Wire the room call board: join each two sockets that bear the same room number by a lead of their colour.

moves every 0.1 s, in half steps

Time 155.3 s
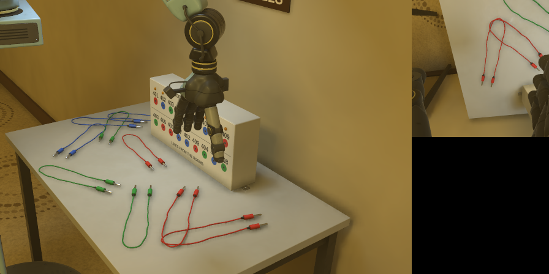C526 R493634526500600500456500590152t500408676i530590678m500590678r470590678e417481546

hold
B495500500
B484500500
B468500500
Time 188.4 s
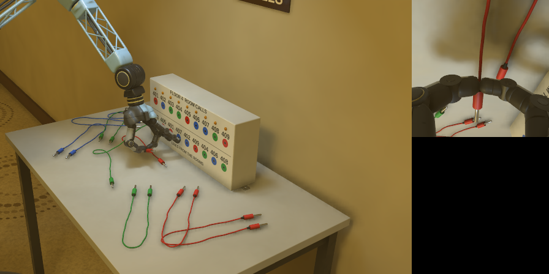C526 R443707651522596482578494562000t500487657i530620661m500508659r470618663e353560697

R495450505504478501500e500432463
R491444506507468503500e509408442
R487446507507456505500
R485458507510448506500
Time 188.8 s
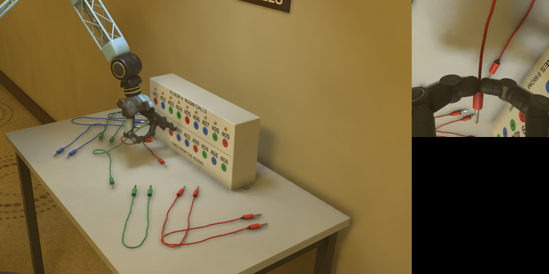C526 R441697652523597490564492577000t500487657i530620661m500508659r470619662e355543687

R483470508510442508500
R483484508509440510500
R481492508509440510500
R479500509509440510500
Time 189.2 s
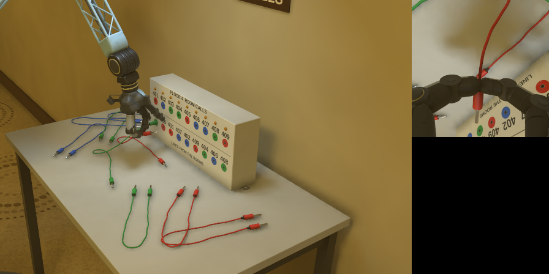C526 R438693654519598505528490595000t500487657i530620661m500508659r470619662e362530671

R481500506507440511500
R481500506505440511500
R483502508505440513500
R486508509503440514500
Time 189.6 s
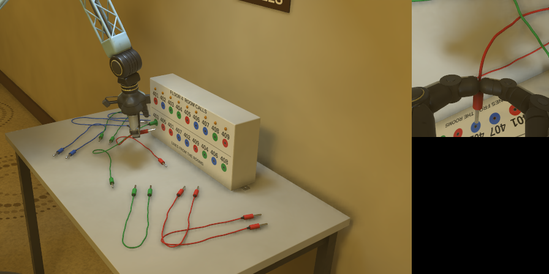C526 R433693656508599514488487598000t500487657i530620661m500508659r470619662e368528663

R490514510503442514500
R498526519501444512500
R505536523500448510500
R514542524500458508500
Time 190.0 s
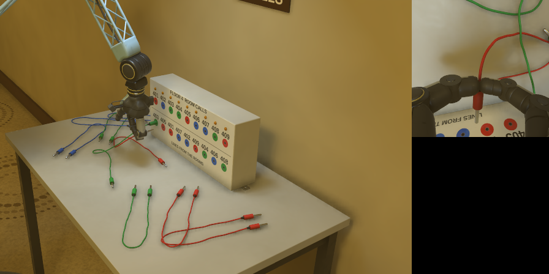C526 R433697660494599515451484586000t500487657i530620661m500508659r470619662e374534663

R518544523499472506500
R514536517499484504500e525536509
R511524512500492502500e517524502
R507510505e508508498
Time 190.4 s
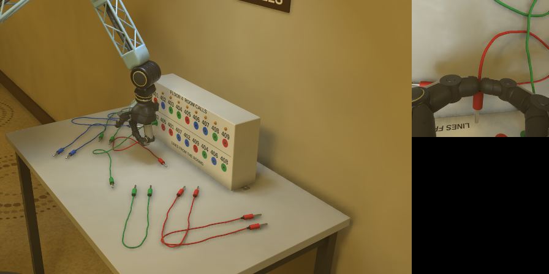C526 R435705663489598513440483578000t500487657i530620661m500508659r470619662e379541666

Re502502500
hold
hold
hold
R508500506
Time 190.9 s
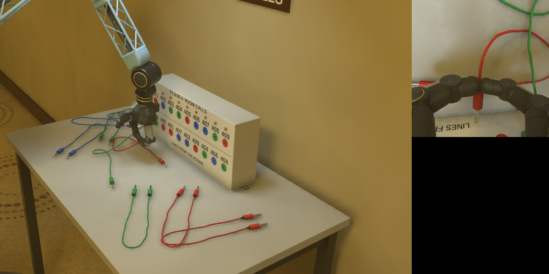C526 R436705663489598514440482578000t500487657i530620661m500508659r470619662e380542666

R518500514
R533500525498500500500
R544498531
R544498533498500500500
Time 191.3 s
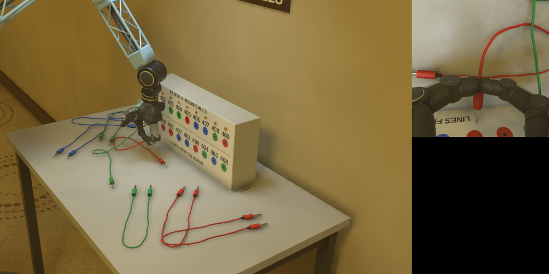C526 R441705668488598513440483578000t500487657i530620661m500508659r470619662e380545668

R539498528
R527498520
R520498514
R514500509
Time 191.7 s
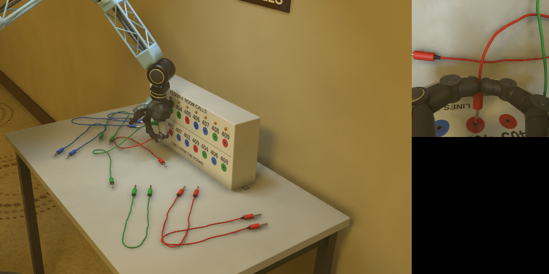C526 R448705672488599512440483578000t500487657i530620661m500508659r470619662e381549671

R512498508
R507498505
hold
hold
hold
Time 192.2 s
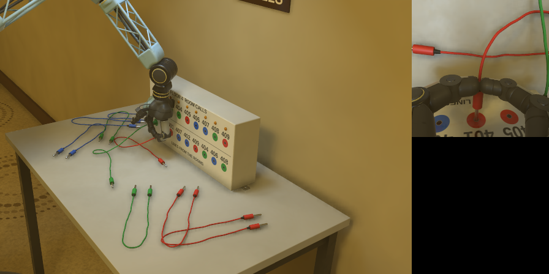C526 R449705673488599512440483578000t500487657i530620661m500508659r470619662e381550671

R500498500502500498500
R502496500505502495500
R502494502510502490500
R504494501513504485500
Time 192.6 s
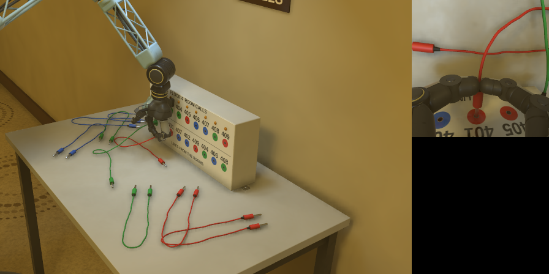C526 R450704673493598517440483578000t500487658i530620661m500509659r470619662e381548669

R505494503513504485500i500505495r500503497e508466463
R507494505509504488500
R510496508506502490500i500505495
R515498511505500493500i500503498
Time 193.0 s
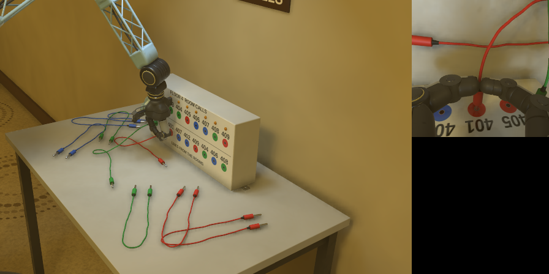C526 R451703675501597522440483578000t500487658i530625656m500509660r470617663e382543664

R520498514503500495500i500501500r500503497
R520500514503500497500
R520500516503500497500
R523498519i500502497r500503497
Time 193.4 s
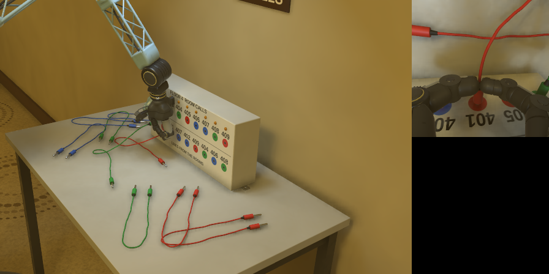C526 R454703676503597524440483578000t500486658i530625657m500509660r470615665e384544663

R521500518502500498500i500503497
R518500516502500498500t500503498r500504497
Ri500503497r500504497
R518498514502500498500i500503497
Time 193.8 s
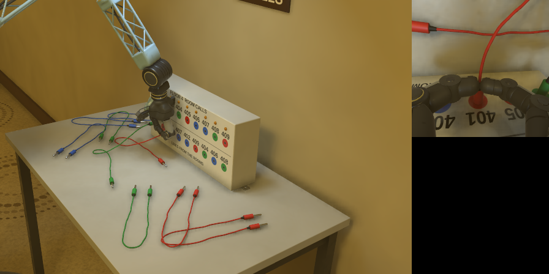C526 R455704677504597524440483578000t500487657i530625657m500509660r470617664e384545663

Rr500503497
hold
hold
R508498506
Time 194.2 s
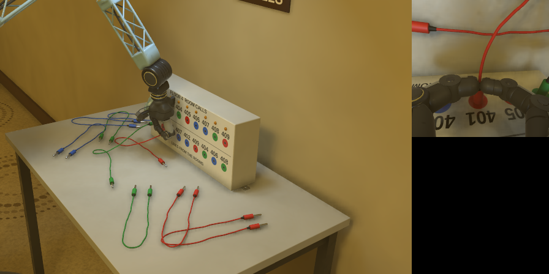C526 R455704677504597525441483579000t500486657i530626656m500509660r470618662e384544663

R498500500
R498500498
R498500498i500503497r500507494
hold
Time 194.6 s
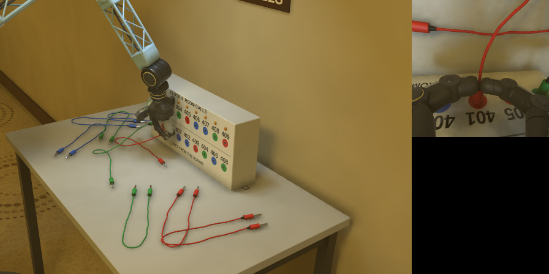C526 R455704677505597525440483578000t500486658i530626656m500509660r470622659e384543662

hold
hold
Rt500499500i500498501m500503500r500500501
Rt500495500m500508500
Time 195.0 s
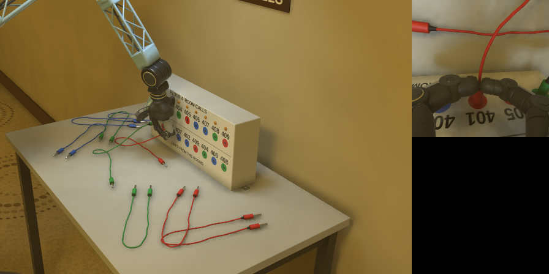C526 R455704677505597525440483578000t500486658i530626656m500509660r470626656e384543662

Rt500490500m500513500r500499501
Rt500490500i500504496
Rt500494500i500505496m500505500
Rt500498500r500502498
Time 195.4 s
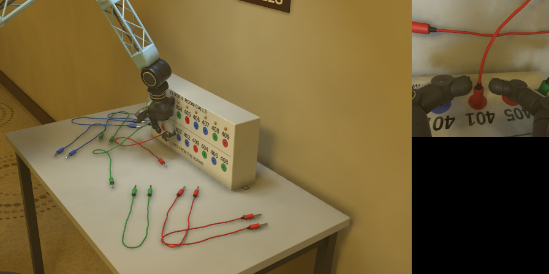C526 R455704677505597525440483578020t500477658i530623659m500521660r470623659e384543662

R500498500
R497490497i500501499
R492480494e493480487
R483464488500498500500
